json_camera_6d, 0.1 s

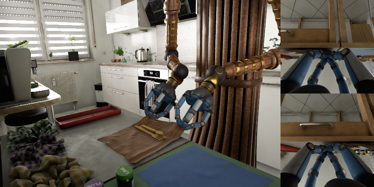R 48 101 918, -58 76 -30, 2 -35 -94, 3, tips 0 -12 175, 12 -2 175, -1 11 175, -12 1 176. L 171 126 765, -59 75 -30, 81 56 -18, 6, tips 0 14 174, 12 2 173, -1 -12 173, -11 0 173. Base. Camera 1100, -5 -97 -22
{"right": {"position": [0.048, 0.101, 0.918], "rotation": [0.815, 0.549, -0.186, 0.022, -0.350, -0.936], "gripper": 0.003, "thumb": [0.000, -0.012, 0.175], "index": [0.012, -0.002, 0.175], "middle": [-0.001, 0.011, 0.175], "ring": [-0.012, 0.001, 0.176]}, "left": {"position": [0.171, 0.126, 0.765], "rotation": [-0.032, 0.354, 0.935, 0.810, 0.557, -0.183], "gripper": 0.006, "thumb": [0.000, 0.014, 0.174], "index": [0.012, 0.002, 0.173], "middle": [-0.001, -0.012, 0.173], "ring": [-0.011, 0.000, 0.173]}, "base": [0.000, 0.000, 0.000]}

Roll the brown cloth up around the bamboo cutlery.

{"right": {"position": [0.044, 0.093, 0.912], "rotation": [0.838, 0.518, -0.172, 0.000, -0.315, -0.949], "gripper": 0.000, "thumb": [0.000, -0.006, 0.172], "index": [0.002, 0.000, 0.169], "middle": [0.000, 0.000, 0.169], "ring": [0.000, 0.000, 0.169]}, "left": {"position": [0.164, 0.119, 0.759], "rotation": [-0.005, 0.317, 0.949, 0.837, 0.520, -0.169], "gripper": 0.000, "thumb": [0.000, 0.010, 0.172], "index": [0.005, 0.000, 0.169], "middle": [0.000, -0.005, 0.169], "ring": [-0.006, 0.000, 0.170]}, "base": [0.000, 0.000, 0.000]}
